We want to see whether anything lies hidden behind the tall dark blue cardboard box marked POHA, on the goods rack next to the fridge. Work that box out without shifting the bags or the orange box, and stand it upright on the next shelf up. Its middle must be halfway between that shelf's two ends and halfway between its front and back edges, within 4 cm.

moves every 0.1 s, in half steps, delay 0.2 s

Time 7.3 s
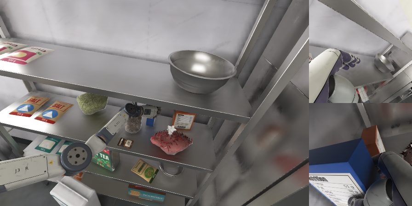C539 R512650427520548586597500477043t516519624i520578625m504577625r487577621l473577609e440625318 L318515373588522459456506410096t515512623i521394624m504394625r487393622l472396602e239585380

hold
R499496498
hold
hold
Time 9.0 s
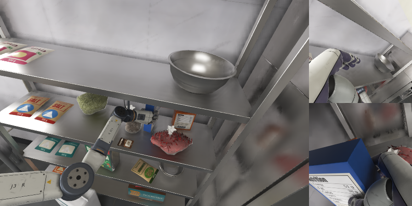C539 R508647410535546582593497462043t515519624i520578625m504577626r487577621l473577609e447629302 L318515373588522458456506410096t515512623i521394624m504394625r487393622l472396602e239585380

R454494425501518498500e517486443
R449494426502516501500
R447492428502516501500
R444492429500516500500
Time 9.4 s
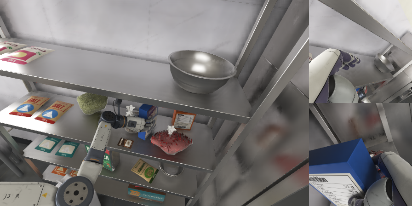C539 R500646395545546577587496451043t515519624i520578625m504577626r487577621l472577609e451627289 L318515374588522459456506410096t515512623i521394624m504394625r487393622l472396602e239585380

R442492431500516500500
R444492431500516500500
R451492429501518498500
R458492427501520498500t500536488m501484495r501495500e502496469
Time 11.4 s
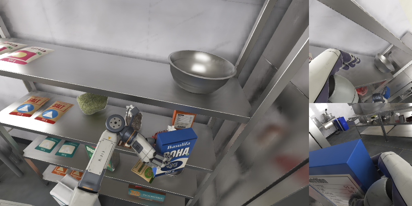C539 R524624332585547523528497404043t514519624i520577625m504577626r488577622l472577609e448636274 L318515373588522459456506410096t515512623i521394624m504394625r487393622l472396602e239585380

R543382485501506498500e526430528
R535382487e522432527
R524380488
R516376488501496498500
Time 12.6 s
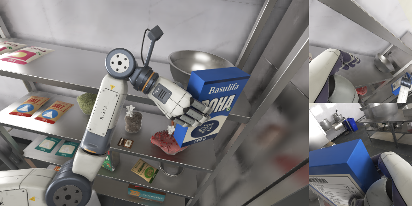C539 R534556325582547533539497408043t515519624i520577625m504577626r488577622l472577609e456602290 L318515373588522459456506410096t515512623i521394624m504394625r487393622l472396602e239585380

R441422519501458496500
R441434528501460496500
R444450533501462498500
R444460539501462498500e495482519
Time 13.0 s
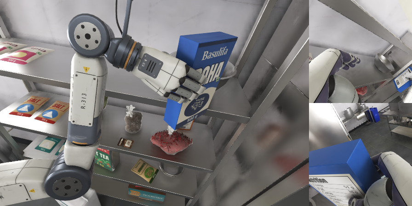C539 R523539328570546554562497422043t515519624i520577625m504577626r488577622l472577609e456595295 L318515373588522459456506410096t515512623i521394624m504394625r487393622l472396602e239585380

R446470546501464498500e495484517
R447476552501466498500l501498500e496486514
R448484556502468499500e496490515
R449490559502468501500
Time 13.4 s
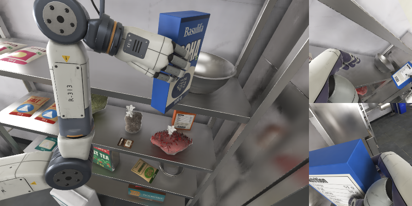C539 R512532337555546569579496439043t515519624i520577625m504577626r488577622l472577609e455592299 L318515373588522459456506410096t515512623i521394624m504394625r487393622l472396602e239585380

R450496563500470500500
R451498566501474498500
R450504569501476498500
R450508571500478500500
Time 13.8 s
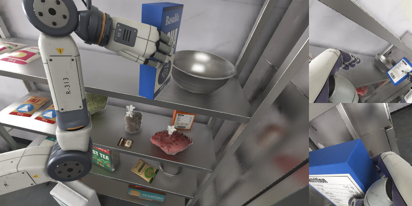C539 R501531349539546579590497457043t515519624i520577625m504577626r488577622l473577609e453591303 L318515373588522459456506410096t515512623i521394624m504394625r487393622l472396602e239585380

R444512578502478501500
R438516585502478501500
R434520590502480499500e480518536
R430520593501482498500
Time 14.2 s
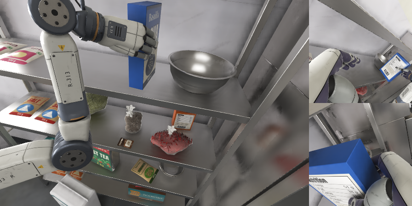C539 R491533365527546585596497471043t515519624i520577625m504577626r488577622l473577609e451593310 L318515373588522459456506410096t515512623i521394624m504394625r487393622l472396602e239585380

R426520590501484498500
R423520587500484500500
R418520582502486501500
R412516580502486501500
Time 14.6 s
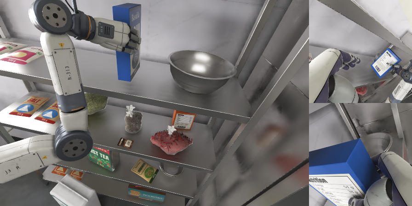C539 R477538383517546587598496483043t515519624i520577625m504577626r488577622l473577609e447596319 L318515373588522459456506410096t515512623i521394624m504394625r487393622l472396602e239585380

R409514575502488501500e464508548
R406514572500490500500e465502545
R407514568500490500500
R409514562502490501500t503537487r500495500l500498500
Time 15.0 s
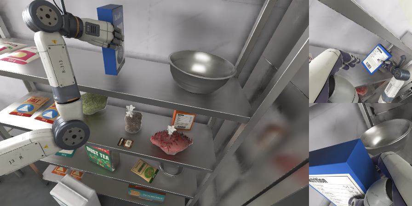C539 R460542399509546588600497492043t515519624i520577625m504577626r488577622l473577609e440599329 L318515373588522459456506410096t515512623i521394624m504394625r487393622l472396602e239585380

R420512553502492501500
R432512544502494499500
R452508531
R466506520
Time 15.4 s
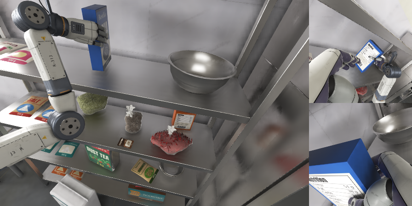C539 R442545412504546589600497497043t515519624i520577625m504577626r487577622l472576609e432600337 L318515374588522459456506410096t515512623i521394624m504394625r487393622l472396602e239585380

R483500508500498500500
R494498500
hold
hold
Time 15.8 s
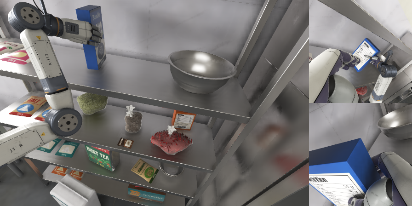C539 R437547416503546589600496499043t515519624i520577625m504577626r487577622l472576609e428600341 L318515373588522459456506410096t515512623i521394624m504394625r487393622l472396602e239585380

hold
R499500498
R499504498
R499508498
R499508498
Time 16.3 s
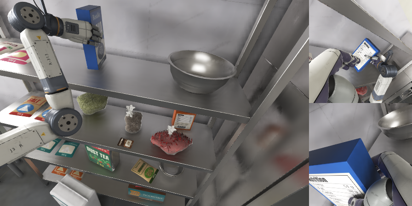C539 R437547415502546589600496499043t515519624i520577625m504577626r487577622l472576609e428600341 L318515373588522459456506410096t515512623i521394624m504394625r487393622l472396602e239585380

R499508498
R499508498
R499508498
R499508498
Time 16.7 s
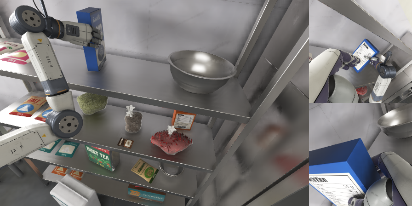C539 R437549415502546589600496499043t515519624i520577625m504577626r487577622l472576609e429602340 L318515373588522459456506410096t515512623i521394624m504394625r487393622l472396602e239585380

R501508498t502536488r500494499e506506493
R501508498e506506493
R499508498e506506493
R497510497
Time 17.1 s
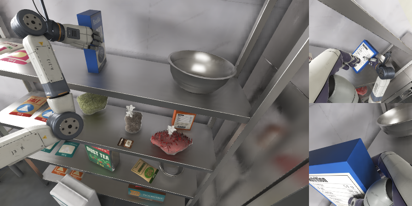C539 R436551416502546589600496499043t515519624i520577625m504577626r487577622l472576609e429604340 L318515373588522459456506410096t515512623i521394624m504394625r487393622l472396602e239585380

R499510498
R498496499
hold
hold
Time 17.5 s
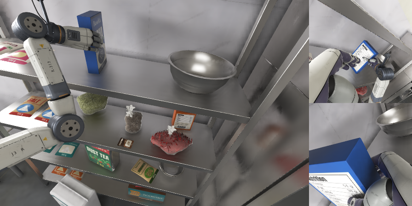C539 R437552415503545589600496499043t517519624i521577625m504577626r487576622l473576609e430605338 L318515373588522459456506410096t515512623i521394624m504394625r487393622l472396602e239585380

Rt500536487
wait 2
R500500500t500526493i500490498m501489497r500496500l500499500
Rt500508499i500497500m500497500r500499500
Rt500499500i500501500m500501500r500501500l500501500
Rt500497500i500504500m500503500r500504500l500504500
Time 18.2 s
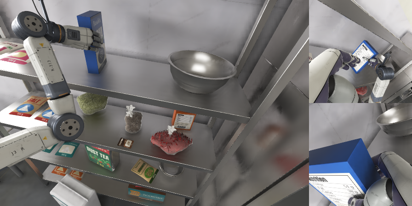C539 R437552415503546589600496499043t516518624i520577625m504577626r487576622l472576609e430605339 L318515373588522459456506410096t515512623i521394624m504394625r487393622l472396602e239585380

Rt500495500i500505500m500505500r500506500l500507500
Rt500482499i500517500m500518499r500516500l500517498
Ri500514500m500515500l500515498
Rt500489500i500507500m501509500r501509499
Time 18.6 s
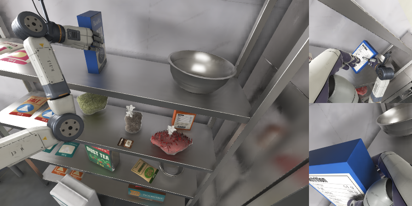C539 R436552415502546589600496499051t516515624i521581625m503580626r487580622l472580609e430605339 L318515373588522459456506410096t515512623i521394624m504394625r487393622l472396602e239585380

Rt500498501m501501500
hold
R499500496
R497500479t500501500
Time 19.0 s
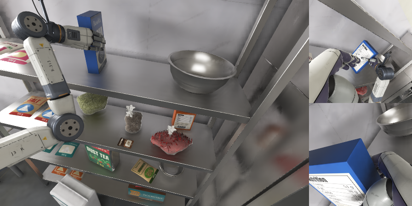C539 R436552415502546589600496499080t515499624i521594626m504594626r487594622l472595607e430605339 L318515373588522459456506410096t515512623i521394624m504394625r487393622l472396602e239585380

R497500456
R499498425
R499498404
R496498393498498499500e552494444
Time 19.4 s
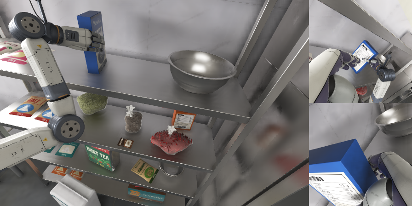C539 R436552412502546589600496499078t516500625i521593626m504594626r488594621l472595607e431606338 L318515373588522459456506410096t515512623i521394624m504394625r487393622l472396602e239585380

R493498395496494499500e585458399
R492498390496490501500e598442365
R491502386493486502500e580446364
R489502394493484502500e557458379
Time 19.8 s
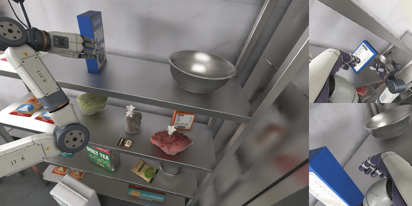C539 R435552392502546589600495501078t516500625i521593626m504594626r488594621l472595607e441604326 L318515373588522459456506410096t515512623i521394624m504394625r487393622l472396602e239585380

R487500410494486500500e539468394
R490500435494490500500e527476416
R493500457496492501500e516476434
R497500479e509486457
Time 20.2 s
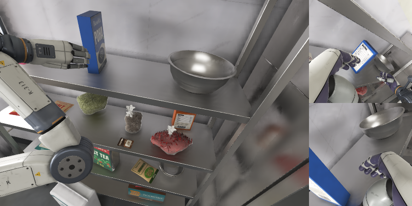C539 R433552372494549587599496509078t516500625i521593626m504594626r488594621l472595607e454596302 L318515373588522459456506410096t515512623i521394624m504394625r487393622l472396602e239585380

R498500491
hold
hold
hold
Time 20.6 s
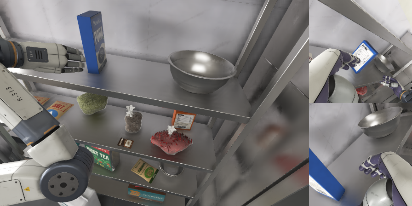C539 R432552366491550586599497513078t516500625i521593626m504594626r488594621l472595607e456593293 L318515373588522459456506410096t515512623i521394624m504394625r487393622l472396602e239585380

hold
hold
R502500501
R502502501
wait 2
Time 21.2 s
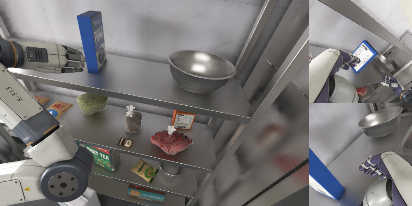C539 R432552366491550586599497513078t516500625i521593626m504594626r488594621l472595607e456593293 L318515373588522459456506410096t515512623i521394624m504394625r487393622l472396602e239585380

hold
hold
hold
hold
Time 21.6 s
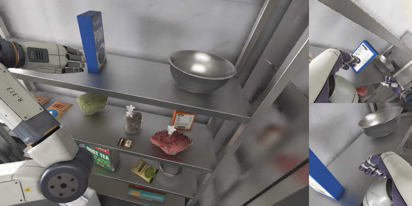C539 R432552366491550586599497513078t516500625i521593626m504594626r488594621l472595607e456593293 L318515373588522459456506410096t515512623i521394624m504394625r487393622l472396602e239585380

hold
hold
hold
hold
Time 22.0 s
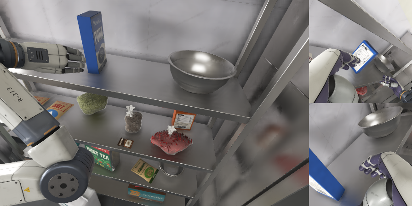C539 R432552366491550586599497513078t516500625i521593626m504594626r488594621l472595607e456593293 L318515373588522459456506410096t515512623i521394624m504394625r487393622l472396602e239585380

done
